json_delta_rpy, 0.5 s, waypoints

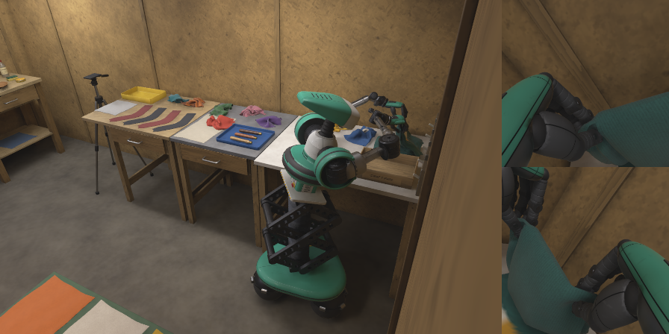R 616 232 177, 48 13 -87, 87 6 49, 4, tips 13 32 124, 21 49 125, 7 51 127, -12 48 122, -28 59 108. L 689 355 180, 39 -34 -86, -78 38 -50, 2, tips 20 -34 125, 22 -52 126, 3 -51 125, -12 -47 122, -28 -49 109. Base. Camera -429 -1569 1164, 8 84 -53, 99 -13 -5

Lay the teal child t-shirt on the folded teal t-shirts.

{"right": {"position": {"x": -62.5, "y": 35.9, "z": -75.9}, "rotation": {"roll": -0.7, "pitch": 3.9, "yaw": 0.0}, "grip": 0.00, "thumb": {"thumb_x": 5.8, "thumb_y": 32.8, "thumb_z": -13.9}, "index": {"index_x": -1.7, "index_y": -19.1, "index_z": -9.0}, "middle": {"middle_x": -1.8, "middle_y": -11.3, "middle_z": -6.6}, "ring": {"ring_x": 0.1, "ring_y": -0.4, "ring_z": -0.3}, "little": {"little_x": 0.1, "little_y": 0.0, "little_z": 0.0}}, "left": {"position": {"x": -61.9, "y": 36.2, "z": -76.8}, "rotation": {"roll": 1.6, "pitch": 3.5, "yaw": 0.0}, "grip": 0.00, "thumb": {"thumb_x": -0.9, "thumb_y": -33.8, "thumb_z": -15.9}, "index": {"index_x": -2.6, "index_y": 22.3, "index_z": -10.4}, "middle": {"middle_x": 1.4, "middle_y": 6.2, "middle_z": -3.0}, "ring": {"ring_x": 0.0, "ring_y": -0.1, "ring_z": -0.1}, "little": {"little_x": 0.0, "little_y": -0.7, "little_z": 0.0}}, "base": {"forward": 0.1, "left": -0.1, "turn_left": 0.0}}
